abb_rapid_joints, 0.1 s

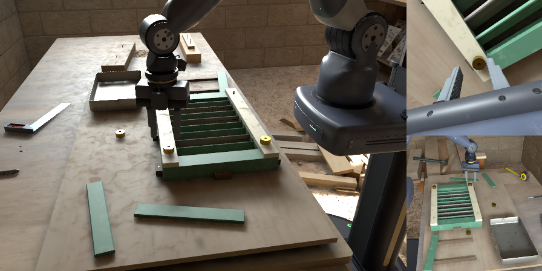R joints -12 48 80 0 52 117, 545 102 127, 0 -1 -100, -97 26 0, 43. Torso joints 519. Base. Camera 564 835 520, -13 -87 -48, -99 15 0
MoveAbsJ [-11.9,47.7,80.3,-0.5,52.3,117.4], vmax, fine, tool0;
g_MoveTo 43.0;
Set_torso [518.9];
Set_base [0.0,0.0,0.0];

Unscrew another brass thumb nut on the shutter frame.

MoveAbsJ [-12.7,47.8,80.9,0.2,51.6,123.6], vmax, fine, tool0;
